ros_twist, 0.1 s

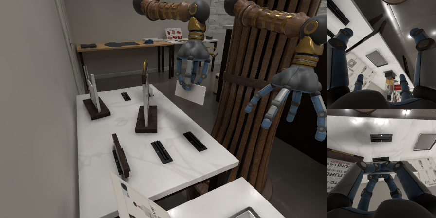R 433 -129 260, 25 9 -96, 90 35 27, 5, tips 0 -13 177, 11 -3 177, -2 12 177, -12 2 177. L 389 206 209, 25 -3 -97, -94 22 -25, 195, tips 0 110 179, 110 0 179, 0 -110 179, -110 0 179. Base. Camera 1022 234 519, -67 -58 -47, -65 76 0

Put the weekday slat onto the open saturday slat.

right_twist: {linear: {x: 0.002, y: -0.146, z: 0.188}, angular: {x: -0.11, y: -0.02, z: 0.05}}
right_gripper: {position: 0.000}
right_thumb: {thumb_x: 0.000, thumb_y: 0.000, thumb_z: 0.000}
right_index: {index_x: 0.000, index_y: 0.010, index_z: 0.005}
right_middle: {middle_x: 0.000, middle_y: 0.000, middle_z: 0.000}
right_ring: {ring_x: 0.000, ring_y: 0.000, ring_z: 0.000}
left_twist: {linear: {x: 0.000, y: 0.000, z: 0.000}, angular: {x: 0.00, y: 0.00, z: 0.00}}
left_gripper: {position: 0.195}
left_thumb: {thumb_x: 0.000, thumb_y: 0.000, thumb_z: 0.000}
left_index: {index_x: 0.000, index_y: 0.000, index_z: 0.000}
left_middle: {middle_x: 0.000, middle_y: 0.000, middle_z: 0.000}
left_ring: {ring_x: 0.000, ring_y: 0.000, ring_z: 0.000}
cmd_vel: {linear: {x: 0.000, y: 0.000}, angular: {z: 0.00}}
